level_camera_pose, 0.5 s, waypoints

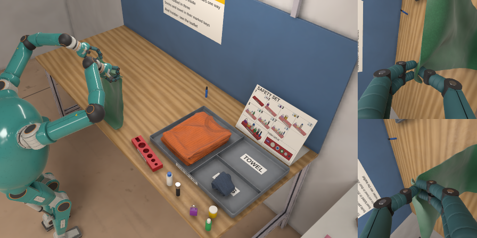R -361 1121 1585, 43 72 54, -63 67 -38, 0, tips 0 -6 143, 12 5 144, -12 8 145. L -494 1107 1753, 63 71 32, -48 68 -55, 0, tips 0 7 143, 12 -9 145, -12 -10 146. Base. Camera 1488, -1 68 74, 100 1 0
R410780646543572554437567462000t500500500i500500500m500500500 L377777688563571532452568445000t500500500i500500500m500500500 B500500500

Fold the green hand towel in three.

R420788654544571555438568461000t500515492i500490495m500486493 L387784696563571532451567444000t500485492i500513494m500514494 B501500500
